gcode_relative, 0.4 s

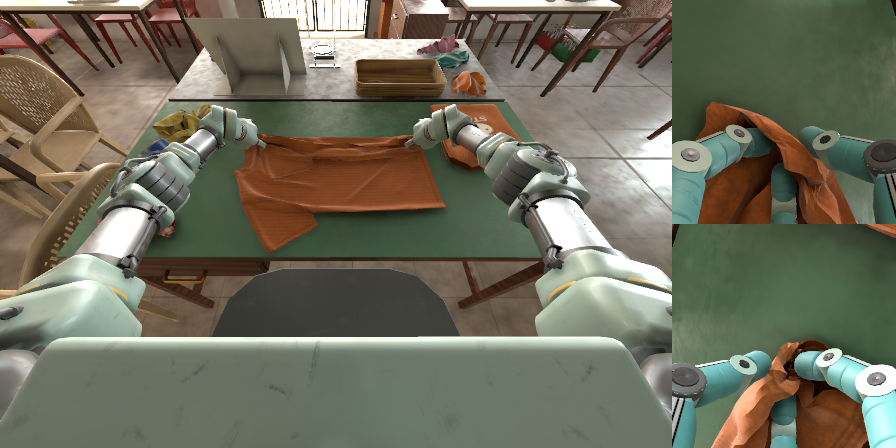R 800 -296 831, 68 0 -73, -73 0 -68, 20, tips 0 -19 146, 15 9 146, -15 9 146. L 800 300 830, 68 0 -73, 73 0 68, 20, tips 0 20 146, 15 -9 146, -15 -9 145. Base. Head 0 58. Camera 97 0 1373, 52 0 -85, 0 -100 0

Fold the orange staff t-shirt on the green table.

T1 G91 G1 X4.8 Y-1.3 Z1.1 A0.0 B-1.2 C0.0 S37.4
T1 M100 (thumb) 0.0 -4.6 0.0
T1 M100 (index) 4.0 2.2 -0.3
T1 M100 (middle) -3.4 2.5 0.1
T2 G91 G1 X4.9 Y0.8 Z0.3 A0.0 B-1.4 C0.0 S38.0
T2 M100 (thumb) 0.0 3.8 -0.1
T2 M100 (index) 1.6 -0.5 -1.0
T2 M100 (middle) -2.8 -1.8 -0.2
